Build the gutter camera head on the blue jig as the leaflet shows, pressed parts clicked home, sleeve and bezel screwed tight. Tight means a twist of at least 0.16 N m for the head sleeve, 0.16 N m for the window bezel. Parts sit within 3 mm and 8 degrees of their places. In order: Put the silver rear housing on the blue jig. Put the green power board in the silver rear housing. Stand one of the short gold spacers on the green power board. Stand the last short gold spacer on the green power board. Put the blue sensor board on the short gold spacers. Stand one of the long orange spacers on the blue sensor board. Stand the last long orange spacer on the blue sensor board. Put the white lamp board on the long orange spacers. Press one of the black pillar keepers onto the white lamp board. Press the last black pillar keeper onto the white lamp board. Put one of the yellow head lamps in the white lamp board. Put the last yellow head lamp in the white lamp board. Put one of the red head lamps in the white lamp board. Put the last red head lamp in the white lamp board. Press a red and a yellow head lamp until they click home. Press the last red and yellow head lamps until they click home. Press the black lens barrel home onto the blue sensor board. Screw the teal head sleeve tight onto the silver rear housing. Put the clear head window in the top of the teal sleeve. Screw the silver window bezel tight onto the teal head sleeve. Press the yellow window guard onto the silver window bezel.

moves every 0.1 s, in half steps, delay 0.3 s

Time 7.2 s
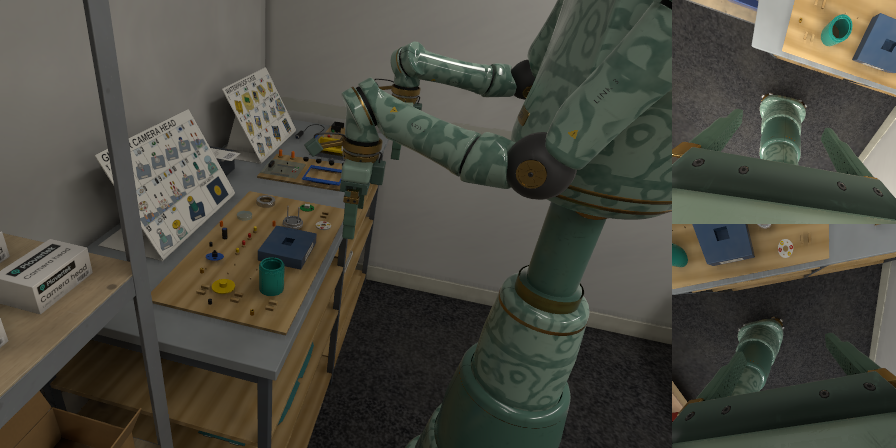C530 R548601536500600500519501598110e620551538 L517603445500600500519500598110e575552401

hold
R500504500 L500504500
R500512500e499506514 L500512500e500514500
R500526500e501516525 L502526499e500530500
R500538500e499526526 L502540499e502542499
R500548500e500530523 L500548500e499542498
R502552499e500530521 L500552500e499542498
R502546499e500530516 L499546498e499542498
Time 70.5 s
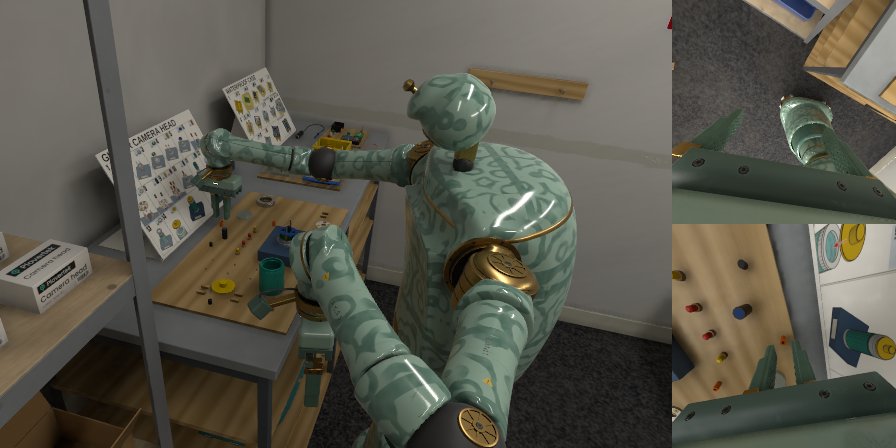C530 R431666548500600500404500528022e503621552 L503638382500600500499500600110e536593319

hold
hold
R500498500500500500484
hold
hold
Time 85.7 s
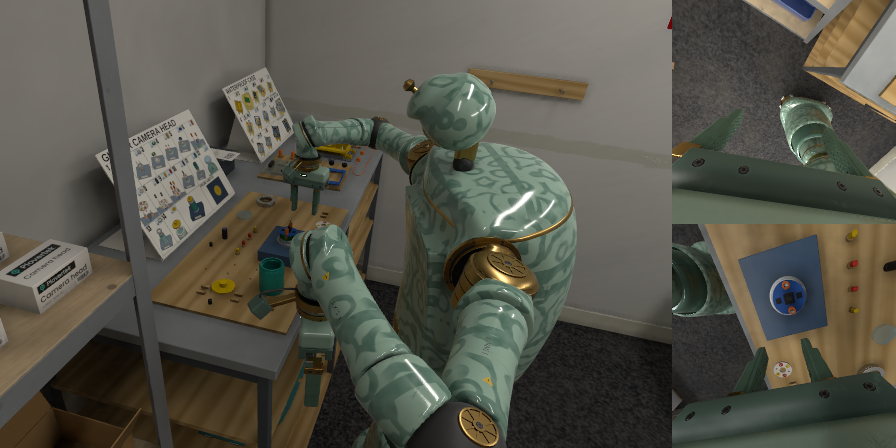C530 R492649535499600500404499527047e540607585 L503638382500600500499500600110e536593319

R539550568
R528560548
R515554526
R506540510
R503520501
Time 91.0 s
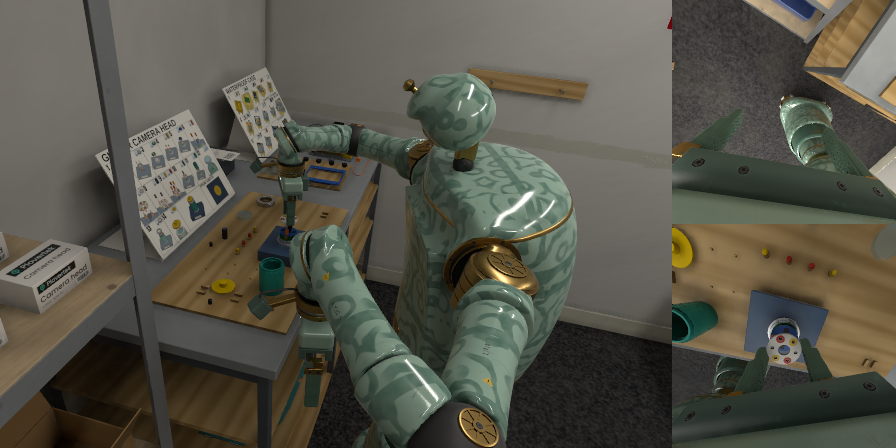C530 R482648519500600500478500597046e524610576 L503638382500600500499500600110e536593319

R502508499
R500508500
R500510500
R501510502
R501508502
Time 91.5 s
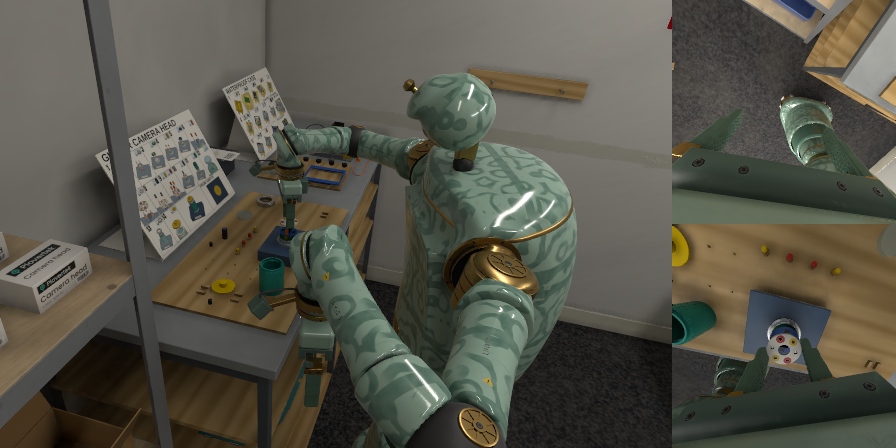C530 R482650519501600500478501597046e524612576 L503638382500600500499500600110e536593319

R500506500
hold
R500502500500500500510
R500502500500500500508
hold
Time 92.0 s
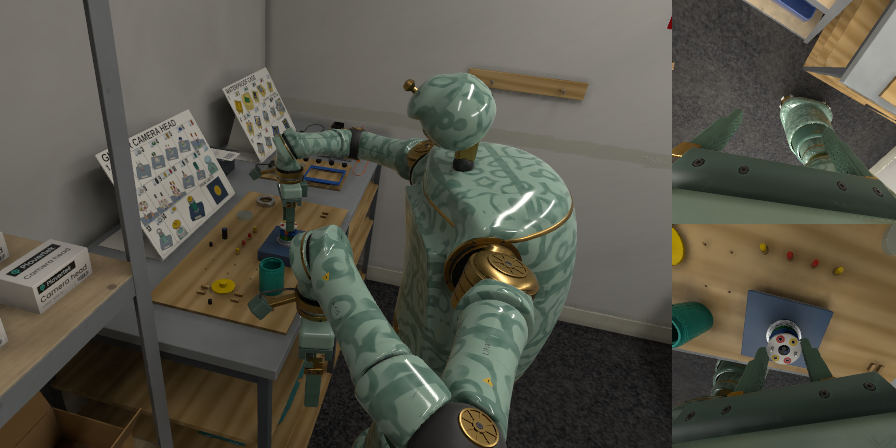C530 R482652519501600500478501597046e524613576 L503638382500600500499500600110e536593319

hold
hold
hold
R502484499
R497470499500498500496
R477458500
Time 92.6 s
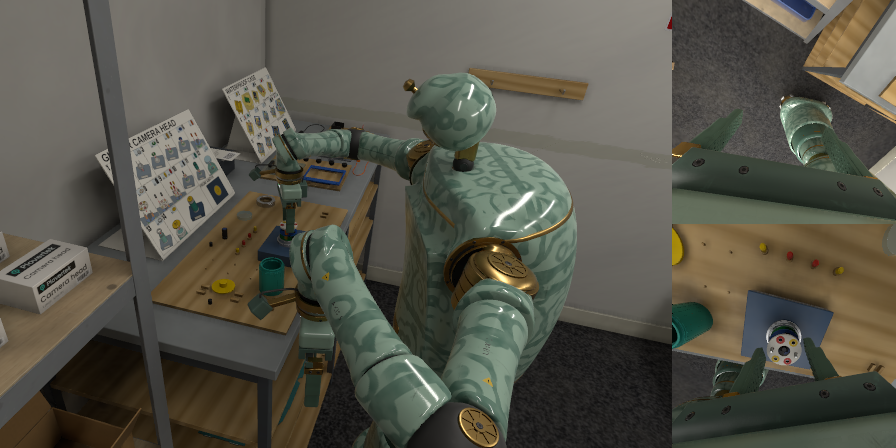C530 R482653519501600500478501597054e524613576 L503638382500600500499500600110e536593319

R449458499500498500494
R421488499500496500500
R405524499500494500493
R397544502501494502500
R394546501501494502494e453546439
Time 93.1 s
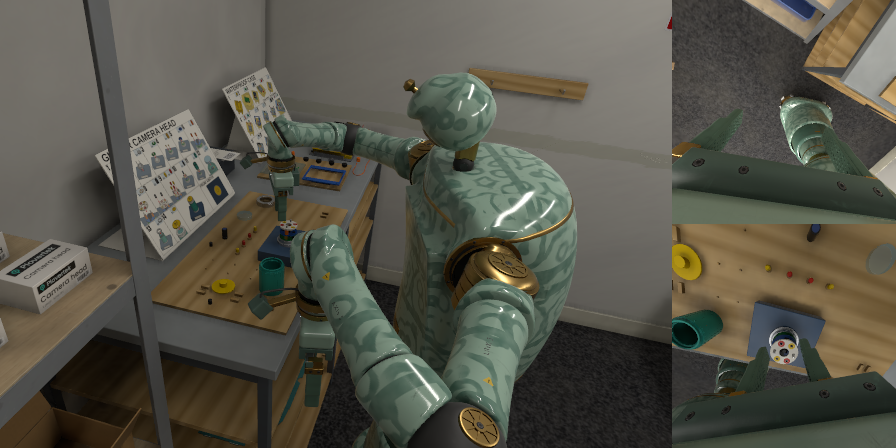C530 R474644519501600500476501597044e520609574 L503638382500600500499500600110e536593319

R396546500499494503500e453546430
R398548499500494504494e454542425
R401546500502494503500
R409546502502494503500
R438542501
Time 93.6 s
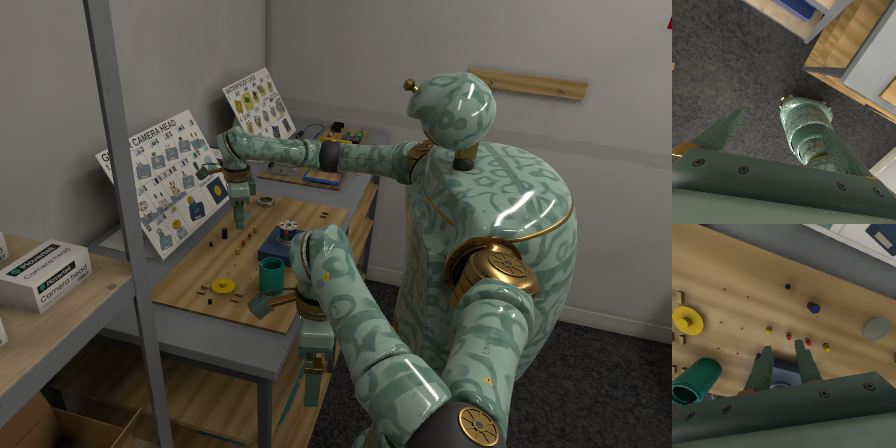C530 R447655519502600499471501596024e507617559 L502638382500600500499500600110e536593319

R470538501
R491522501
R498508501
hold
hold
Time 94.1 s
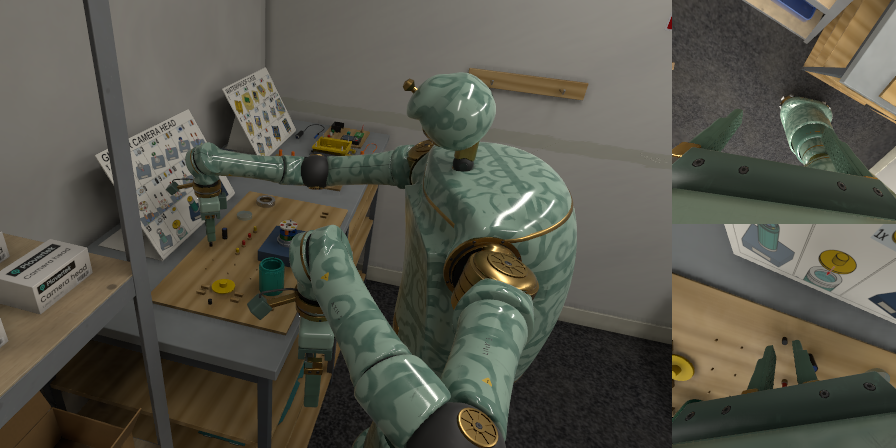C530 R430666519501600500468501595024e498622542 L502638382500600500499500600110e536593319

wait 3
R500508500
R501516502
R501522502
R500522500
R500514500
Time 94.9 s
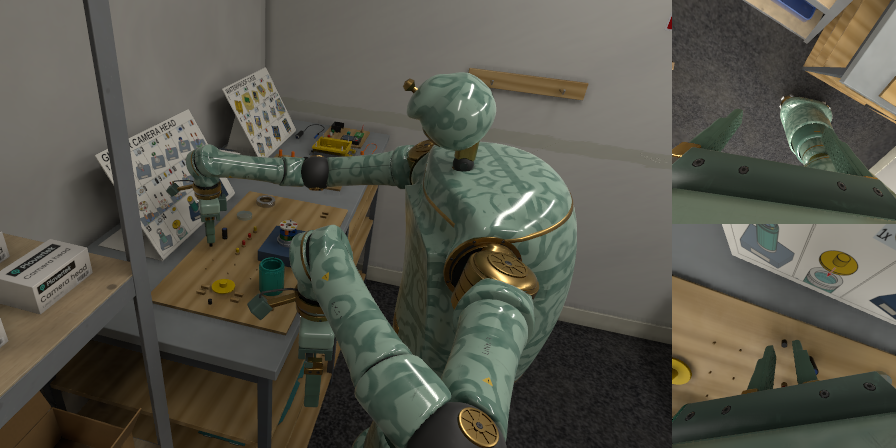C530 R430667519500600500468500595024e498623541 L503638382500600500499500600110e536593319

hold
hold
R502500499500500500476
hold
hold
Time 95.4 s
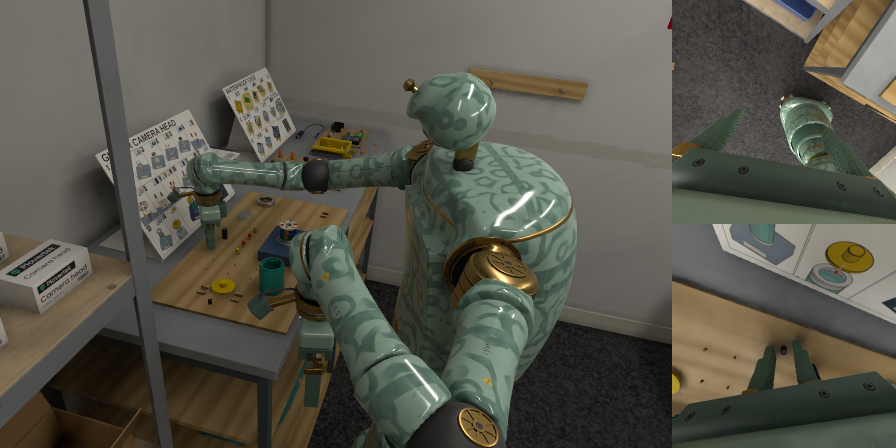C530 R430672520500600500468500595024e499625541 L502638382500600500499500600110e536593319

R500498500
hold
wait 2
R502486499
R509470499500496500500
R536458498500480500500
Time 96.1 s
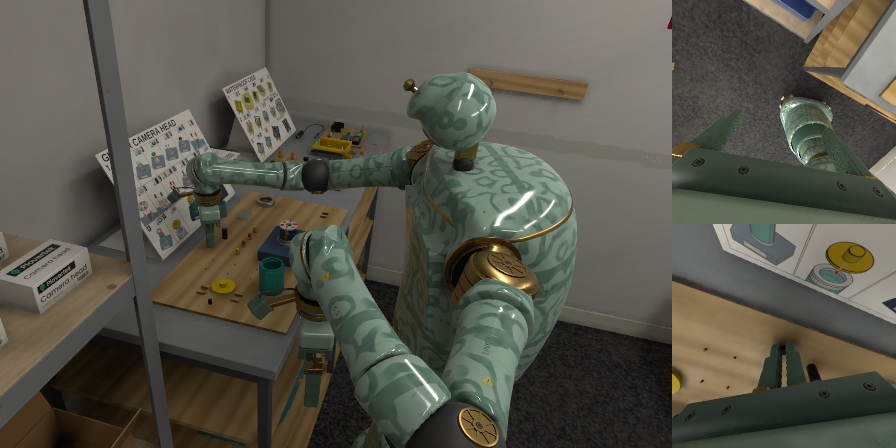C530 R430672520500600500468500595008e499625541 L503638382500600500499500600110e536593319

R565452497500464500500
R587448494499454498500
R597448492498450497500
R602448492500446496500
R603448494501446497500
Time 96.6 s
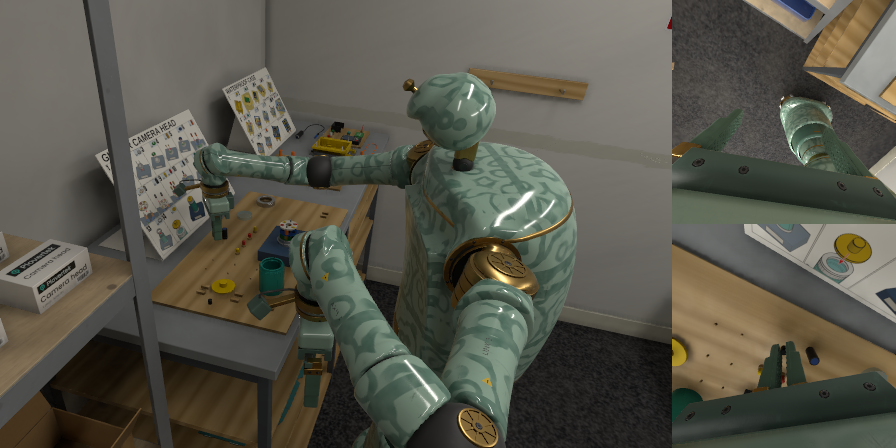C530 R436664519499600500455499589008e502624548 L502638382500600500499500600110e536593319

R601448495501446497500
R600448493500446496500
R599456491500448496500e536450546
R590468492499452498500
R561496494499468498500
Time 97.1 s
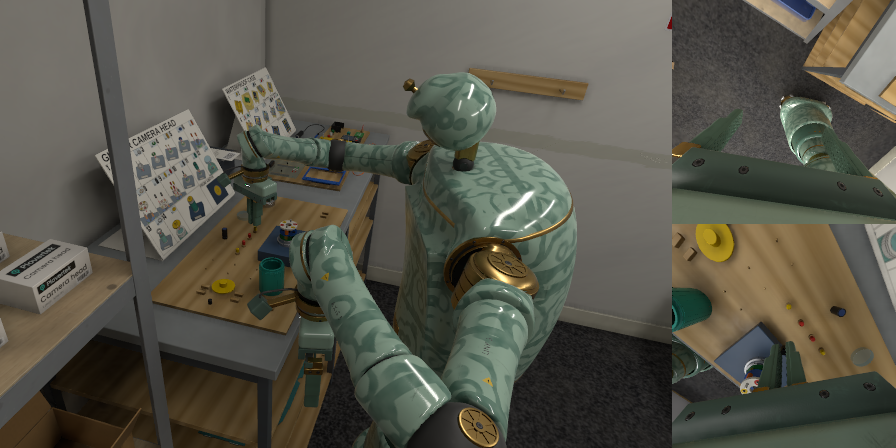C530 R462650517499600500419499559008e513617565 L503638382500600500499500600110e536593319

R530522499499484498500
R509522499
hold
hold
hold
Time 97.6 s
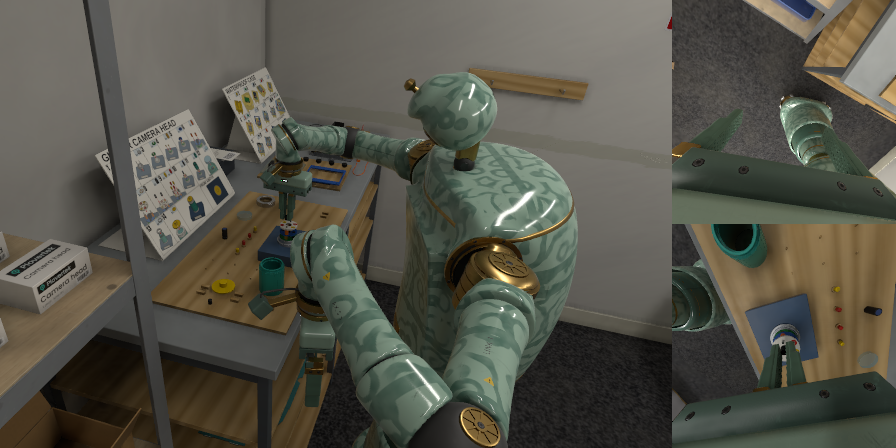C530 R481646516499600500404499528008e520612573 L503638382500600500499500600110e536593319

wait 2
R500500500
R500502500
R500506500
R500508500
R500508500
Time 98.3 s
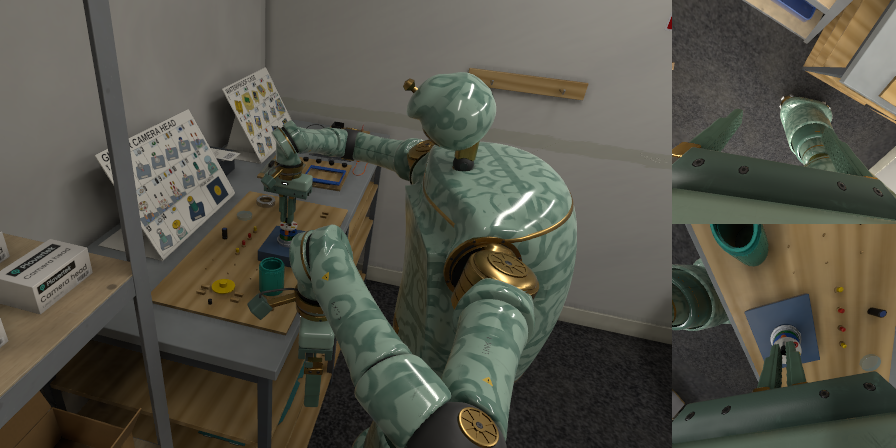C530 R481647516500600500404500528008e520613573 L503638382500600500499500600110e536593319

R500506500499500498500
R502504499
hold
R500502500
hold
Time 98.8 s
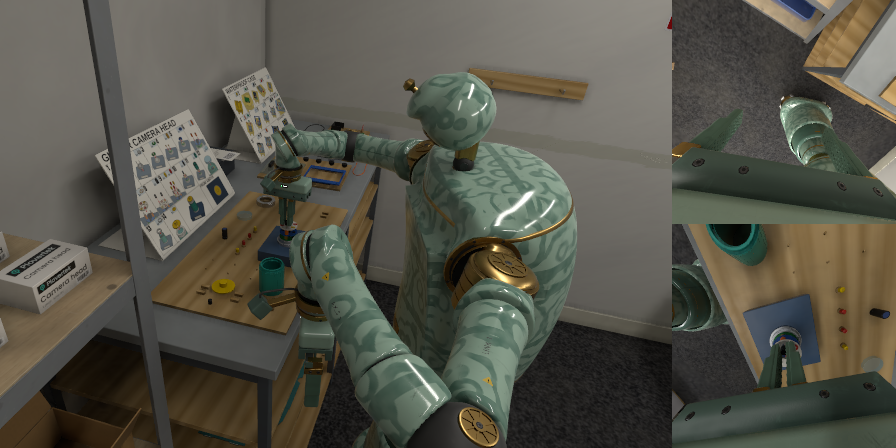C530 R481649516500600500404500528008e521614573 L503638382500600500499500600110e536593319

hold
hold
R500502500
R501504502
R501508502
R500508500
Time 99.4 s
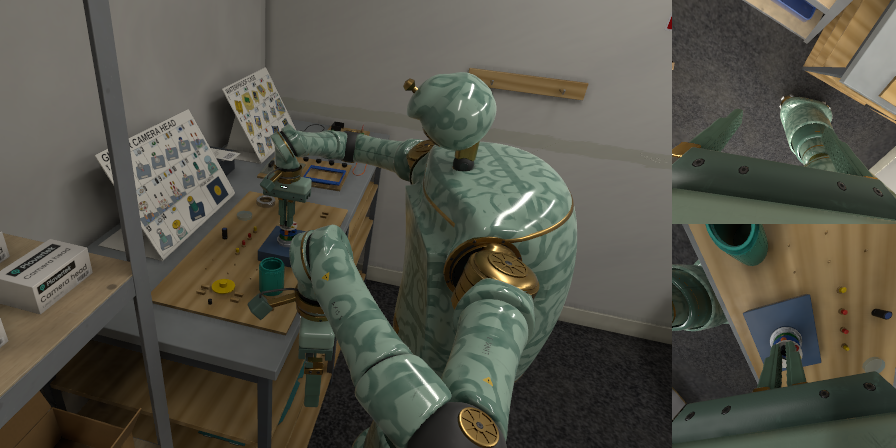C530 R481649516501600499404501528008e521614573 L503638382500600500499500600110e536593319

R500510500
R500512500
R500512500
hold
R500512500502500499500
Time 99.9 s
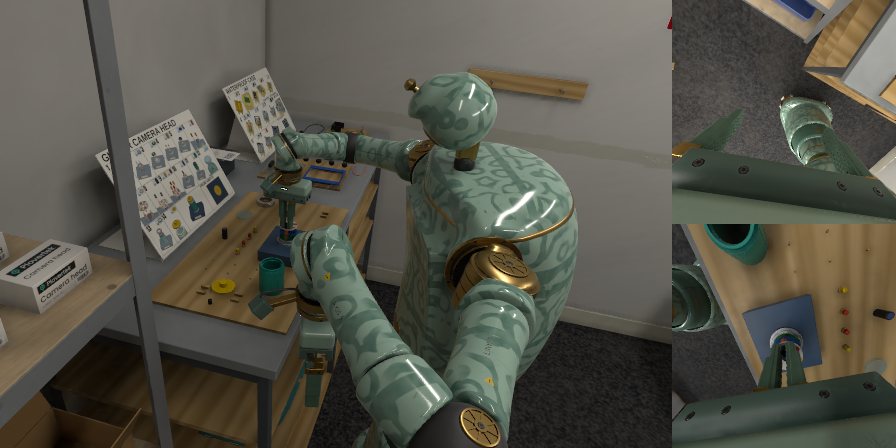C530 R481651515500600499404500528008e521615573 L503638382500600500499500600110e536593319

hold
hold
R498506501
R498500501500500500510
R500498500500500500509
hold
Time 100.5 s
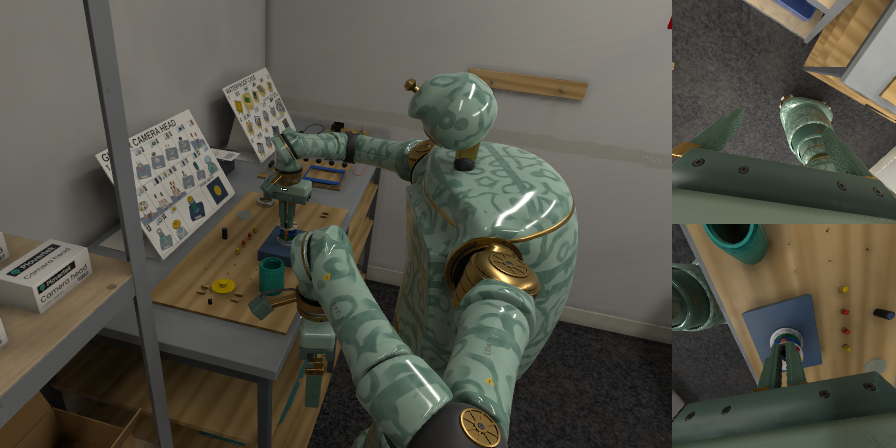C530 R481651515500600500404500528008e521615573 L503638382500600500499500600110e536593319

hold
R501496502
R500486500
R497474495
R480474470
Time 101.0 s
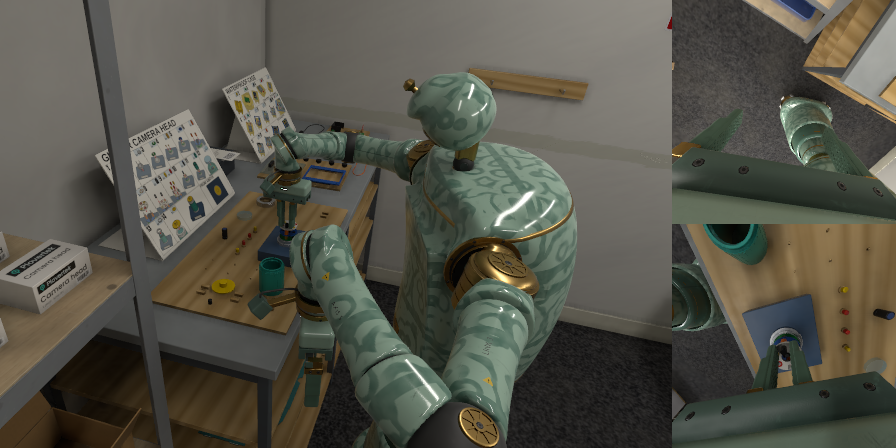C530 R481651515501600500404501528017e521615573 L503638382500600500499500600110e536593319

R463484443500500500503
R448504422
R440520412e432526419
R438526409
R440528408
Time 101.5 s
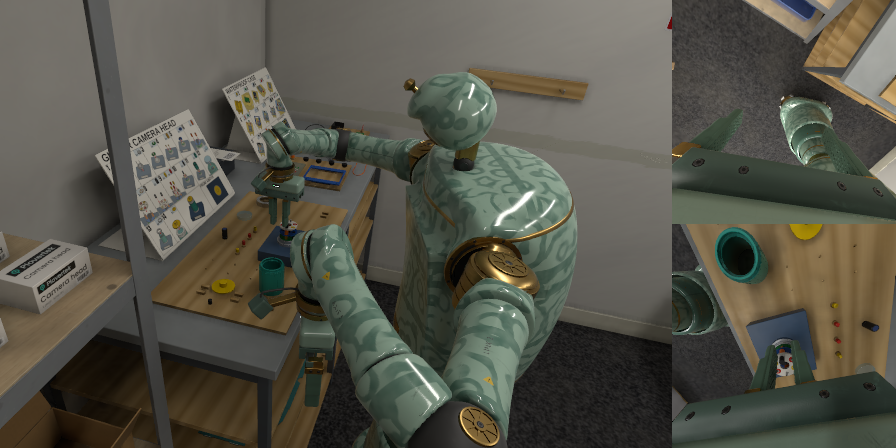C530 R475646507501600500404501528020e514612568 L503638382500600500499500600110e536593319

R439528406
R437528407499500503503
R438528409e467530392
R439530410
R444536415
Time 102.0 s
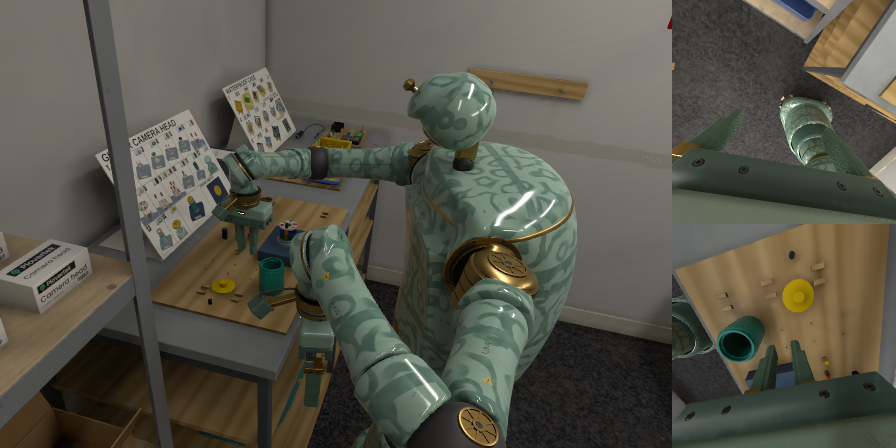C530 R459653483502600500404501528020e497617544 L503638382500600500499500600110e536593319

R450540425
R468542452
R488542479
R498526497
hold
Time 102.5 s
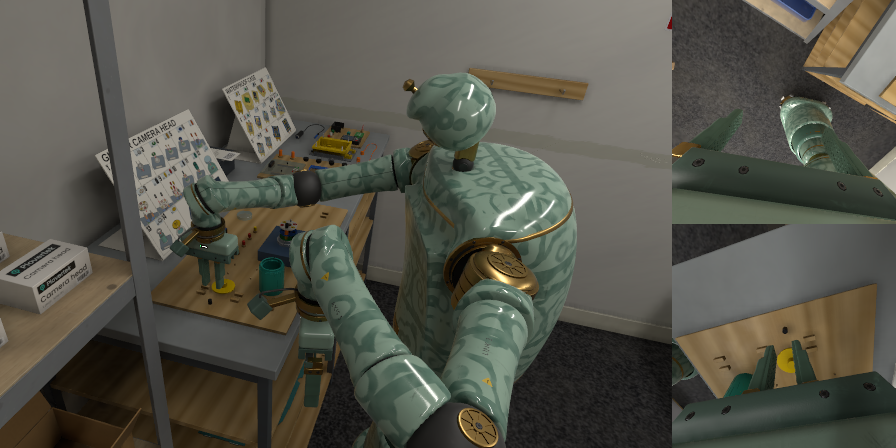C530 R444662461501600501404501528023e491622515 L502638382500600500499500600110e536593319

R500500500
hold
hold
R501500502
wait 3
R501506502
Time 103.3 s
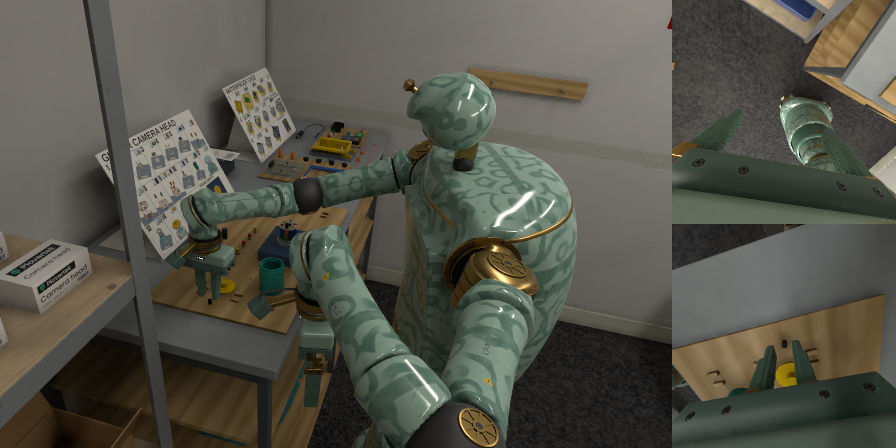C530 R443667460500600500404500528023e492626511 L503638382500600500499500600110e536593319

R501516502
R501522502
R500522500
R502514499
hold
hold
